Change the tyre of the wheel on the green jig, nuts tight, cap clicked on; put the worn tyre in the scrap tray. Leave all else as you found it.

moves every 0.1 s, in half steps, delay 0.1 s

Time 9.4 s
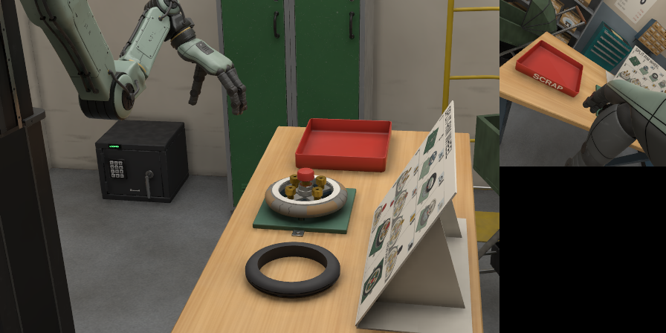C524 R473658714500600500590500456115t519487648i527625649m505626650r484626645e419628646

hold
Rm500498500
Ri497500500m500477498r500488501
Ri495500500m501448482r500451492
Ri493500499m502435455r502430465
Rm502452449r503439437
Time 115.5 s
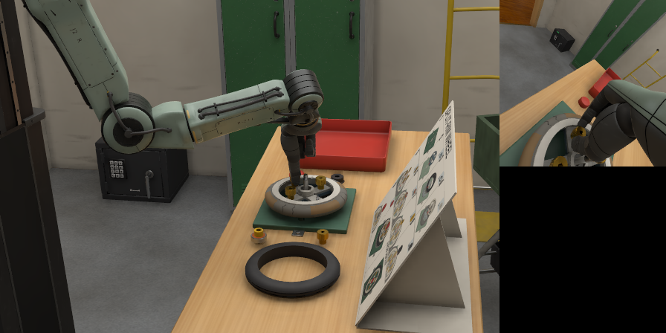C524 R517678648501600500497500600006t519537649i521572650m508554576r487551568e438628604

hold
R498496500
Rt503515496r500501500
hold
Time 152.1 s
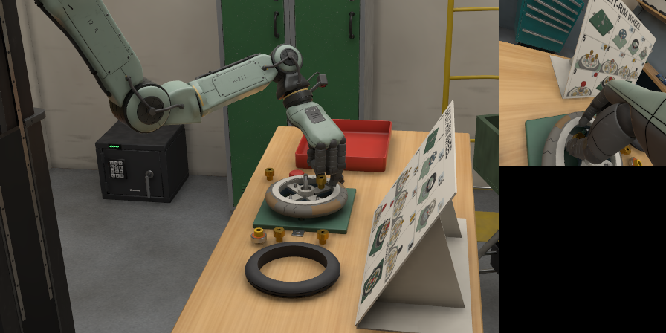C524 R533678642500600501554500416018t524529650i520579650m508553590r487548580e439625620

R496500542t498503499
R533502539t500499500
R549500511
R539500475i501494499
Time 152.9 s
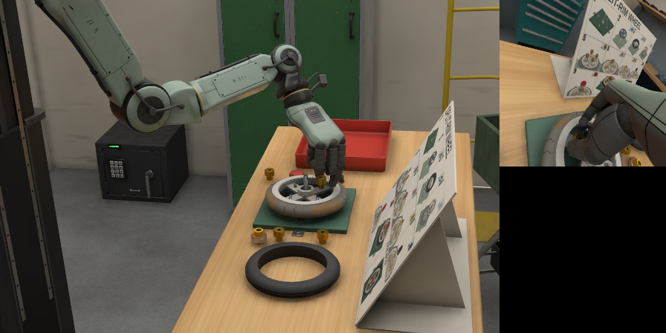C524 R532678642500600501554501416019t523528649i521579650m508553590r487548580e439625620

R498500542
R534504537t500501500
R547502509
R539500475i501494499
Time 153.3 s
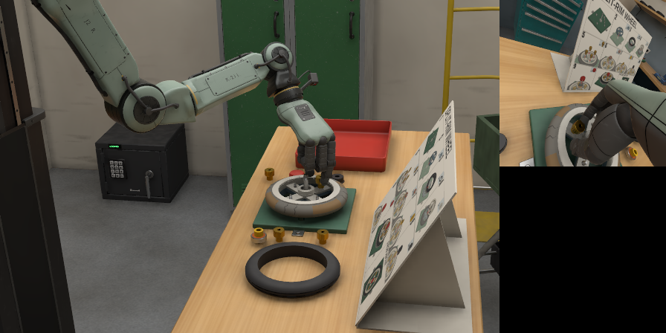C524 R531678648501600500553500415016t519533649i520584651m508553590r487548580e440624623

R504498458
R466496463i499500500
R451500491i500501500
R459500523t495505499
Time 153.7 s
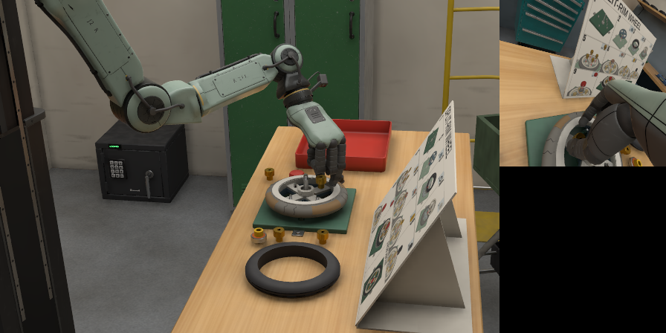C524 R533678642500600501554501416018t524528650i520579650m508553590r487548580e439625620

R496500542
R533502539
R549500509i500497500
R539500475i501493499
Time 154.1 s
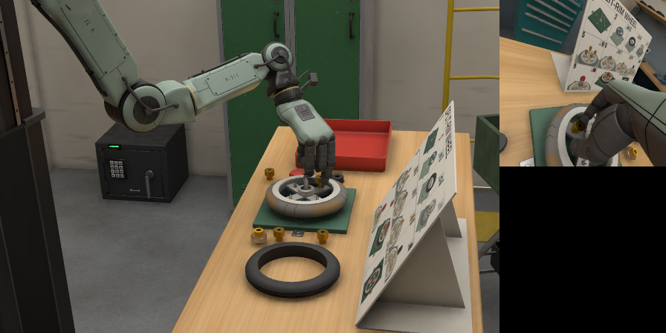C524 R531678648501600500553500415017t519533649i520585651m508553590r487548580e440624623

R502500458
R465496461i500499500
R451498489
R461500523
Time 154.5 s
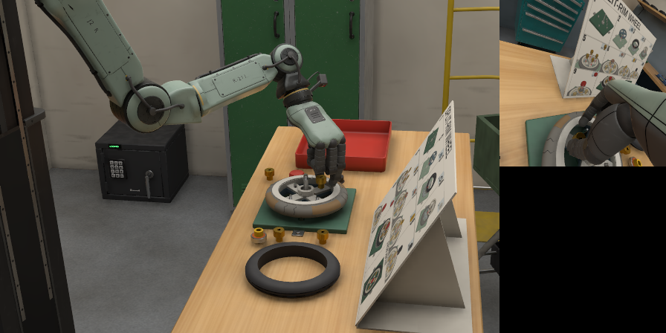C524 R532678642500600501554501416018t523528650i521579650m508553590r487548580e439625620

R498500542
R533504539
R547502511
R539500475i501494499
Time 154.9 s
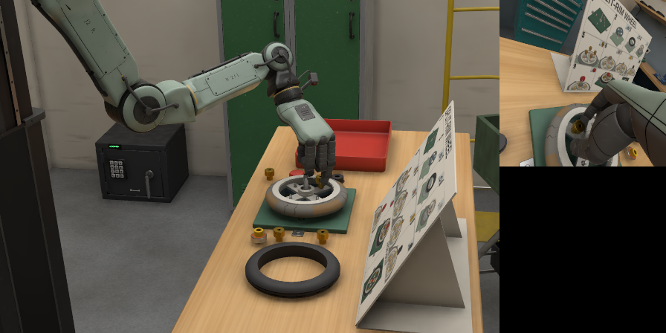C524 R529678647500600500553500415016t519533649i520584651m508553590r487548580e440624623

R504498458
R467496461
R451500491
R459500523
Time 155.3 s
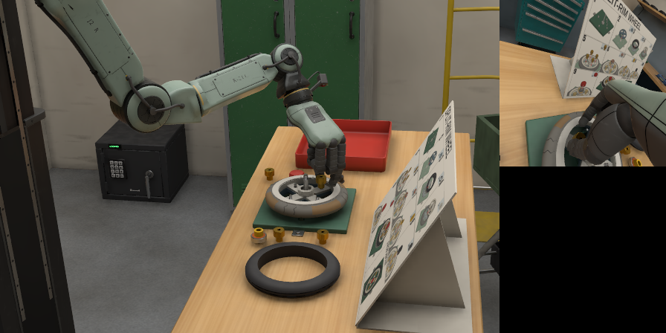C524 R533678642500600501554501416018t523528650i521579650m508553590r487548580e439625620

R496500542
R534502537
R549500511
R539500477
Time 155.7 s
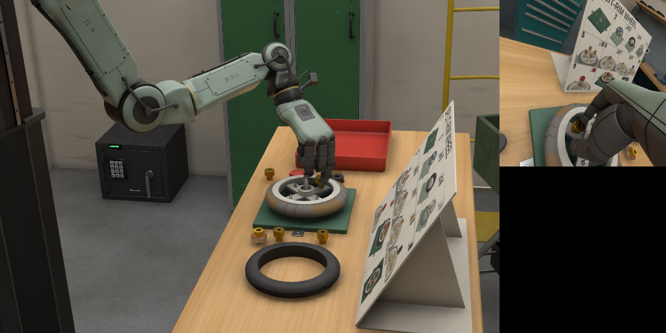C524 R531678647501600500553500415016t519533649i520584651m508553590r487548580e440624623

R502500458
R467496461
R453498489
R461500523
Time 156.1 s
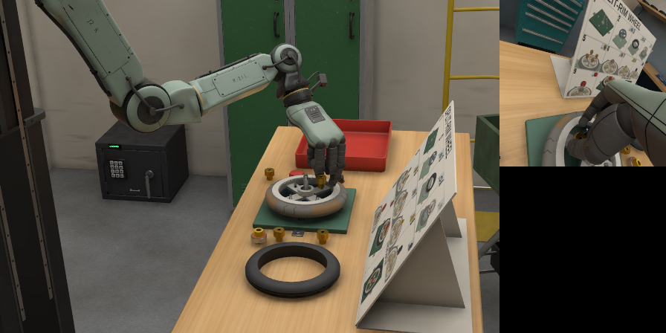C524 R532678642500600501554501416018t523528650i521579650m508553590r487548580e439625620

R496500542
R533504539
R547502511
R539500475
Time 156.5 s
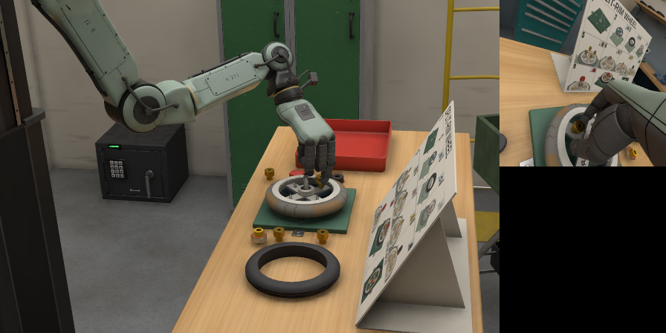C524 R531678648501600500553500415016t519533649i520584651m508553590r487548580e440624623

R504498456
R467496461
R451500491
R459500523
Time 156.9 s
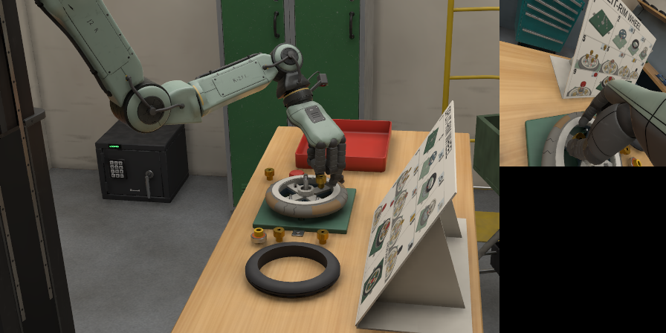C524 R533678642500600501554501416018t524528650i521579650m508553590r487548580e439625620

R496500542
R533502539
R543500520
R529500495
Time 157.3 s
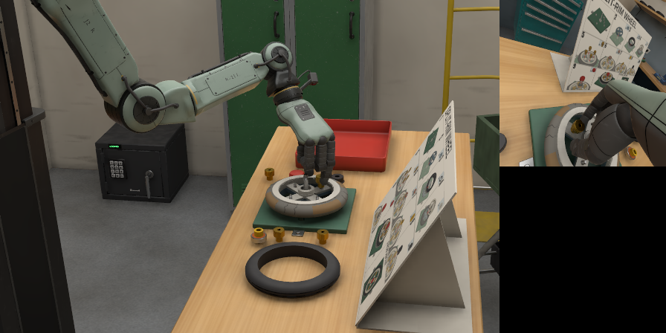C524 R530678647501600500553500415017t519533649i519585651m508553590r487548580e440624623

R502502480
R482502478500502500500
R482502486500524500500
R495502495500552500500
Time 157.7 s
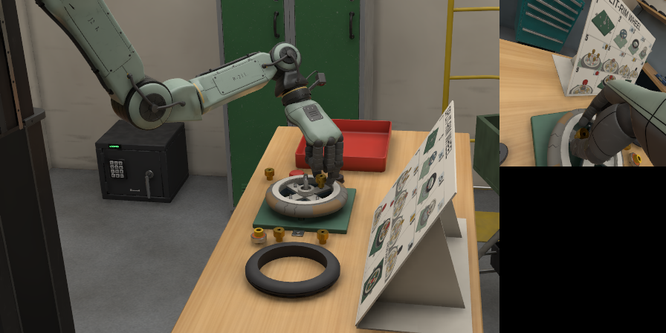C524 R532678645500600500553500415014t519533649i521579650m508553590r487548580e440624622

R504500503500566500500
R504500503498568500500
R500498500498546502500
R498496498500518502500
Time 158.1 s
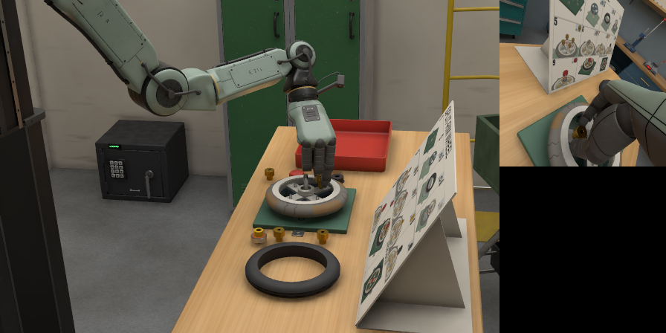C524 R532679645501600500512500401014t519533649i521579650m508553590r487548580e451617628

hold
hold
Ri500499500
Rt500504500i500495500
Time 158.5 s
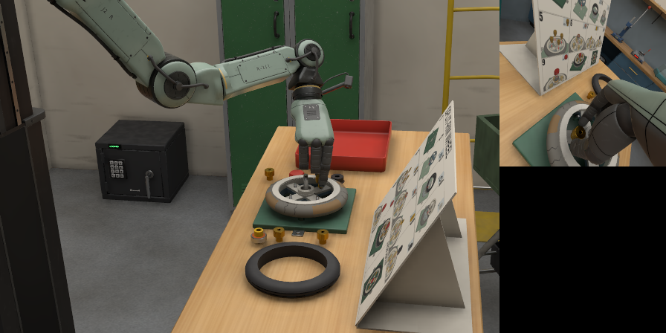C524 R531678645500600500504500400014t519533649i521579650m508553590r487548580e454615630

hold
Rt500505500i500495500
Rt500505500i500499500
Rt501504499i501495499m500500499r500500499
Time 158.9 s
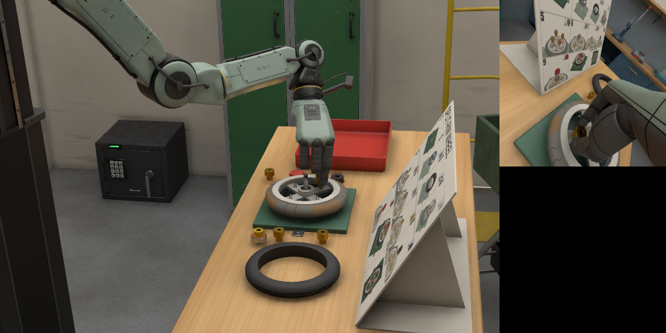C524 R532678645500600500504500400009t519536649i521575650m508553590r487548580e454615629

Rt501509497i502490497m500500497r500500497
Rt501514496i502484495m500499496r500500496
R500500500500498500500t501514496i502484495m500500496
R500500500500472500500t501515496m500500496r500500496
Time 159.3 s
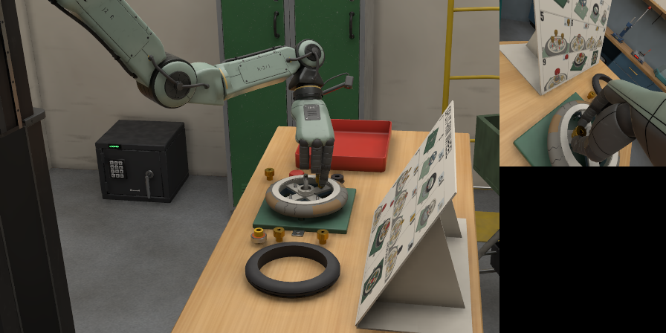C524 R532678645500600500504500400006t520538648i521574650m508552587r487548578e454615630

R500500500500440500500m500500496
R498498500500422500500m500500496r500500497
R498500500502416498500m500500496r500501497
R498500500502416498500
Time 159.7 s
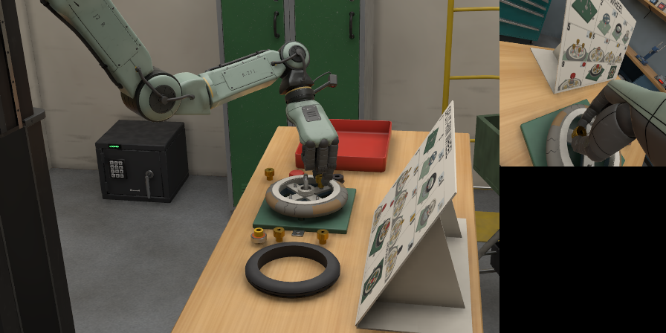C524 R532678645499600500540500408006t519538649i521573650m508552582r487548574e444622624

R498500500500418498500m500500496r500501497
R500500500500422498500
R500500498500426498500m500501497r500501497
R500498498500430498500
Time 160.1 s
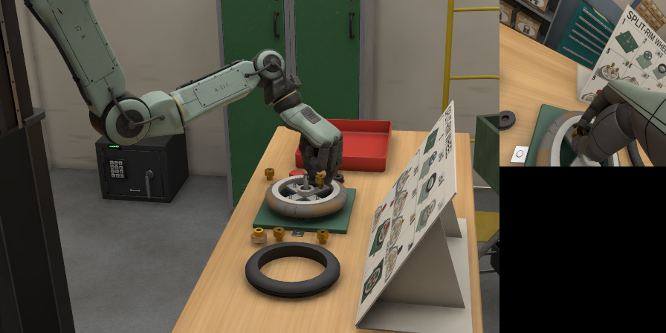C524 R531678645499600500586500448006t519538649i521573650m508553578r487550570e430629613

R500498500502434500500
R500500500502436500500t503515495m500501499r500502499
R500498498502450498500
R500490498502476498500
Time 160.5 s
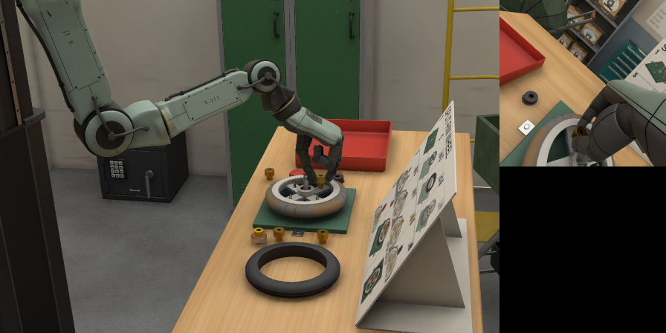C524 R531678645499600499600501497006t518538648i521573650m508554576r487551568e423631607

R498490500
R498494500
R500498500500500500500
hold
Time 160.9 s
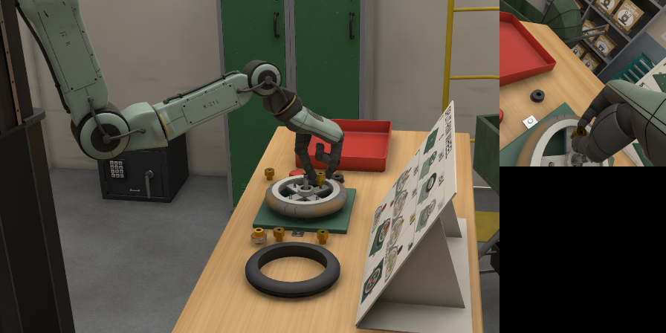C524 R531677645500600500600500507007t519538648i521573650m508555576r487552568e423631606

R500500500
R500490500
R500468500
R502446502
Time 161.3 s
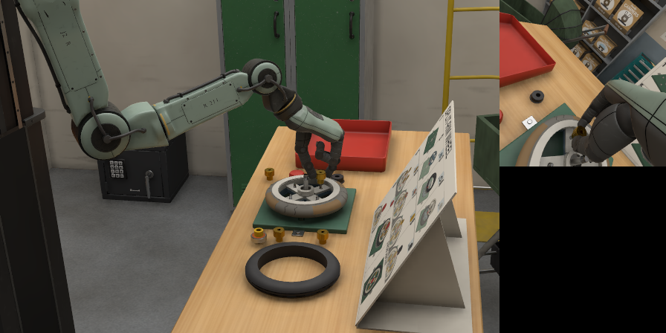C524 R531675645500600500600500507007t519538648i521573650m508555576r487552568e423631606

R505432507500502500500
R516442523500506500500
R533476551500510502500
R546514568500512502500
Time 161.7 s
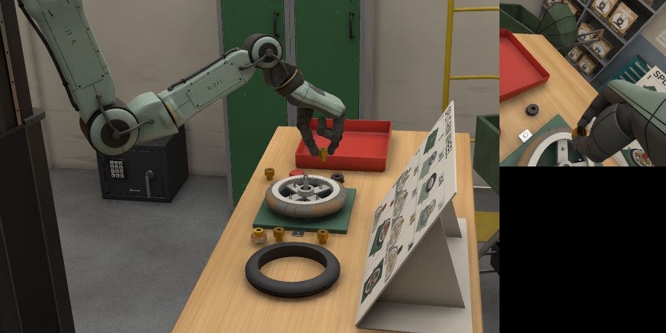C524 R534663648500600500600500504007t519538648i521573650m508555576r487552568e427630608

R548544568500512500500
R539564560500510500500
R529576548500508498500
R520578532500508498500
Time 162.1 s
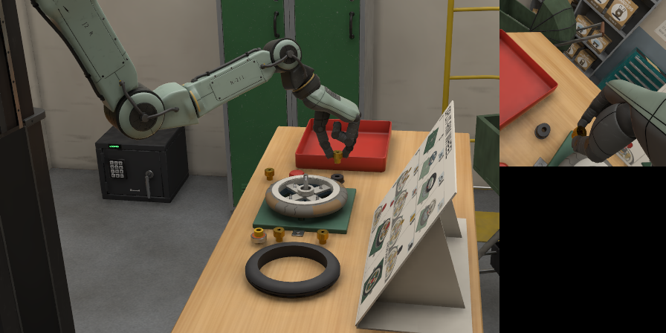C524 R543674663499600500600501496007t519538648i521573650m508555576r487552568e438626617

R509574516
R503560505t504515496
R500540500
R500520498
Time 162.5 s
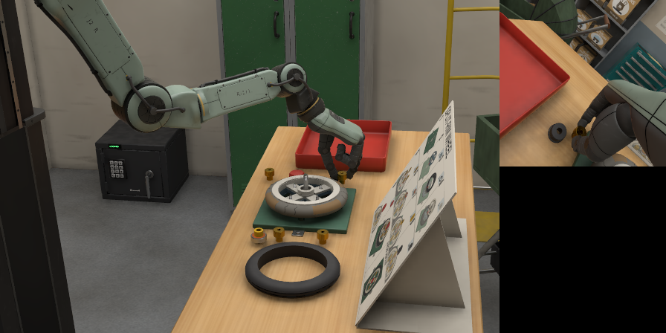C524 R545688666499600500600501493007t519538648i521573650m508555576r487552568e441624620

R498508498
hold
hold
hold
Rt501508498i501492498
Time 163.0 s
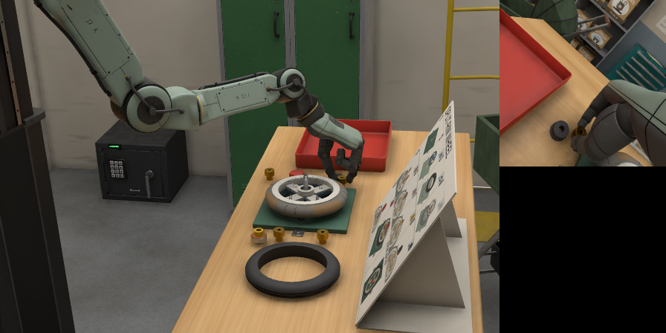C524 R545690666500600500600500493007t520538648i521573650m508555576r487552568e441624620

Rt500501500i500499500
Rt500499500i500501500
hold
Rt500499500i500501500
hold
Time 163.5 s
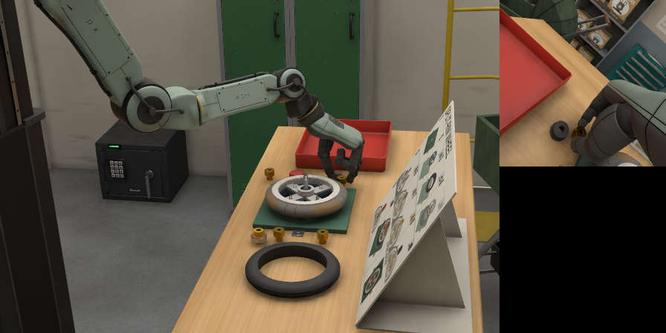C524 R545690666500600500600500493010t520536649i521575650m508555576r487552568e441624620

Rt500496500i499504500
Rt501491500i499509500m500498504r500498505
Rt500489500i498512500m500499504r500497508
Ri499510500m500500507r500497508
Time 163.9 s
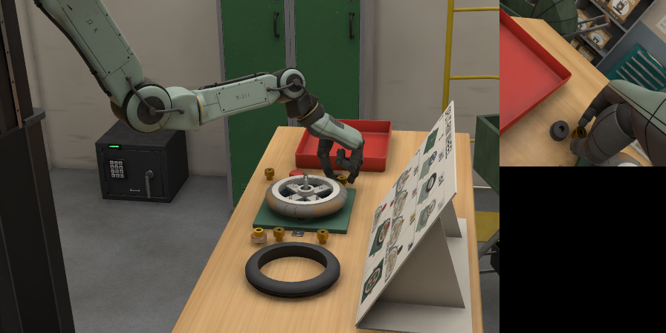C524 R545690666500600500600500493015t520532649i520579650m508554577r487552569e441624620

Rm500500504r500499506
Rm499500507r500499504
Rm499499506r500500503
Rm500499505
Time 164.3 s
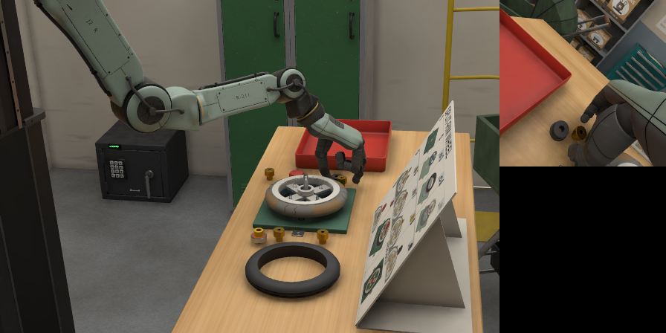C524 R545690666500600500600500493028t519524649i519588650m508553584r487549578e441624620

R500486498m500500503r500500501
R498456498500502500500m500500502
R493426493
R485408483500504500500
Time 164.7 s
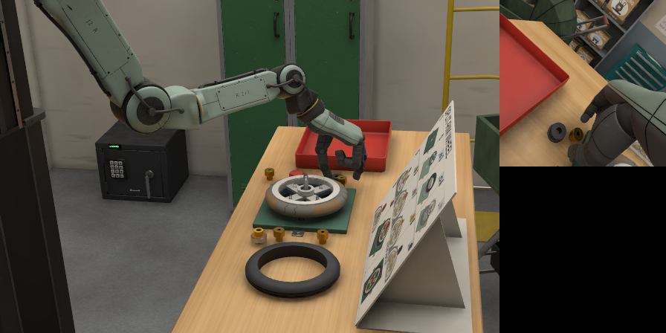C524 R545685666500600500600500493028t519524649i519589650m508552589r487548579e441624620

R472408466500504500500
R457422449500506502500
R444446432500508502500
R434476422500508502500
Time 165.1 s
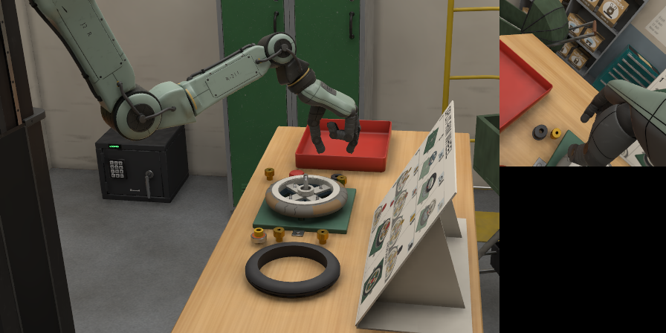C524 R540666659500600501599500489028t519524649i519589650m508552589r487548579e435627616

R434510422500508502500
R440544429498508502500
R455568447498508502500
R475576471
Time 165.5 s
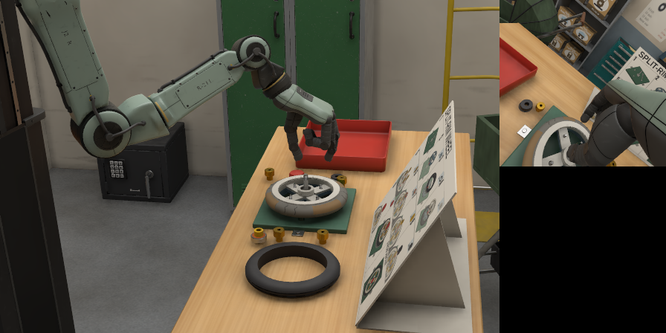C524 R526667643500600501599500484028t519524649i519589650m508552589r487548579e421632606

R492568490
R498550500
R500528502
hold
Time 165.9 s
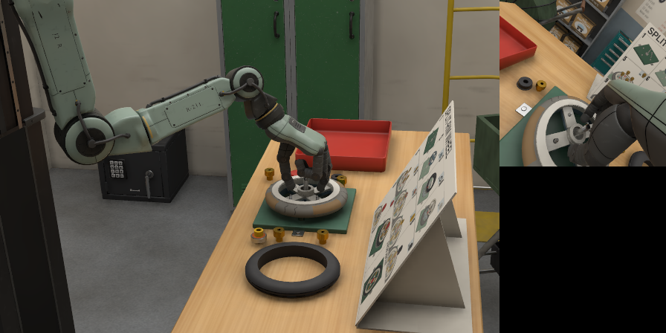C524 R523681639500600500598500481028t519524649i519589650m508552589r487548579e415633603

R500502500
hold
hold
Rt500503500i500495500
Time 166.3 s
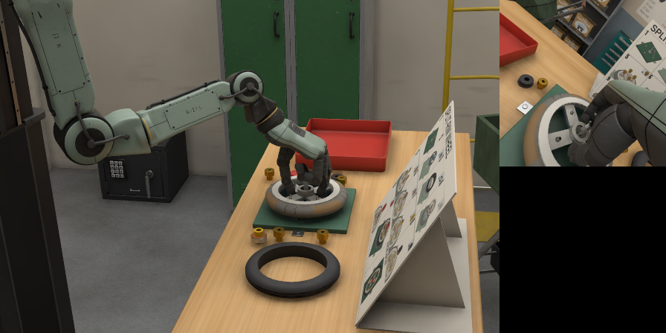C524 R523683639500600500598500481028t519524649i519589650m508552589r487548579e415633603

Rt500505500i500493500
hold
Rt500504500i501493500
Rt500504500i501493500
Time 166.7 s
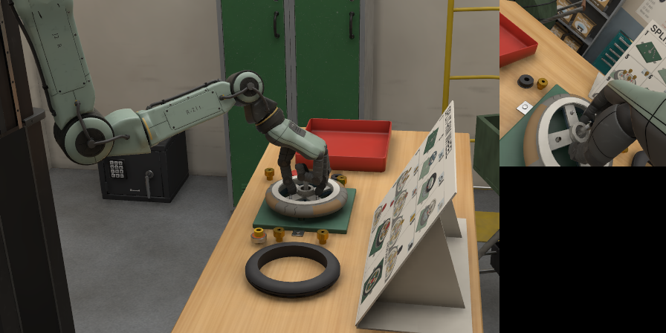C524 R523683639500600500598500481021t519528649i520584651m508552589r487548579e415633603

Ri500497499
Rt500503499i501493498
Rt501513497i502484496m500500497r500500497
Rt502521494i504476493m500500496r500500496
Rt502518495i503480494
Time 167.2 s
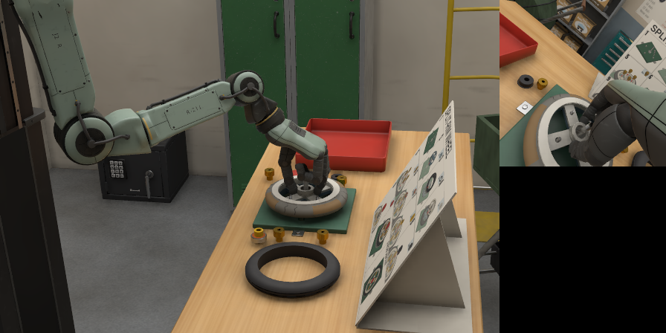C524 R523683639500600500598500481017t520530648i520580650m508552589r487548579e415633603

R498490500t502520494i503478493m500500496r500500497
R498470500t501514497i502484496m500500496r500500497
R498450500500502500500t501514497i502483495m500500496r500500497
R498434500i502484496m500500496r500501497
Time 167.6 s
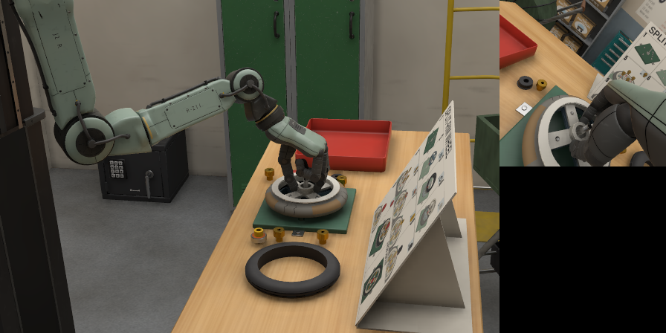C524 R523680639500600500598500481016t520531648i520579650m508552584r487549574e415633603

R498420500500500500500t501510498i502488497m500500496r500501497
R498406500r500501497
R500414480t501511498i502487497m500500497r500501497
R500448437t500514497i502484496m500501497
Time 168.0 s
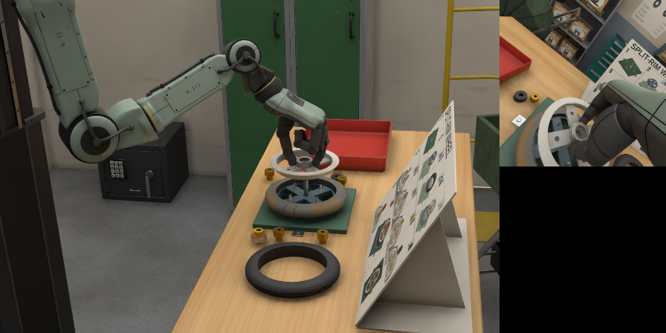C524 R522663639500600500598500481017t520530648i520580650m508552579r487550571e418632605

R500482402t501517496i503482495r500501498
R499500390t501520495i503480494m500501499r500502499
R497506389t502522494i504478493
R496510391t502525493i504475492
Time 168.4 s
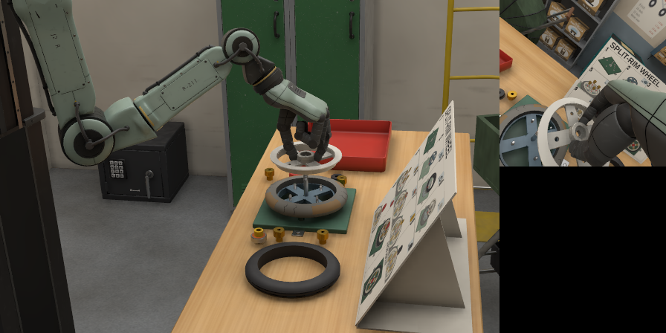C524 R523656621500600501598500481017t520530648i521579650m508553576r487551568e415633601

R498512394
R498514394
R498514394
R496516393
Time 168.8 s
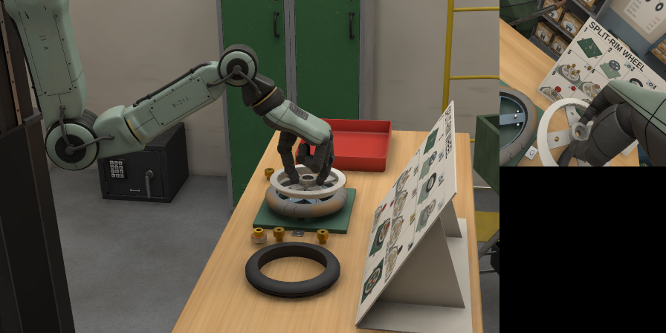C524 R522659597500600501598500481017t520530648i521578650m508554576r487552568e411633598

R498516394
R498516394
R498518396
R498520396
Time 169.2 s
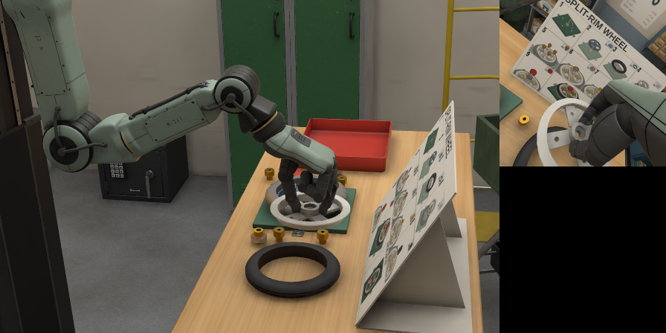C524 R522663574500600501598500481017t520530648i521578650m508554576r487552568e413633596

R498520394
R498522394
R498524396
R497528398
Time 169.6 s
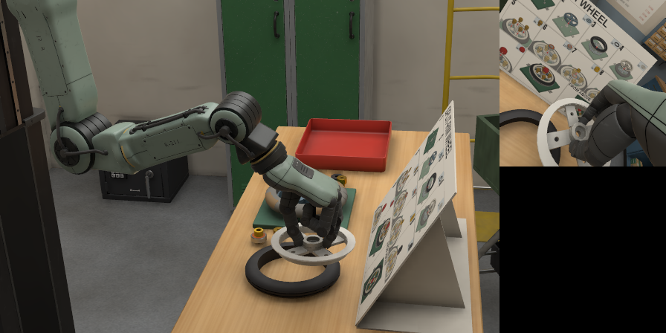C524 R521667550500600501598500481017t520530648i521578650m508554576r487552568e418632591

R499540412
R500564439
R500578467
R498576489
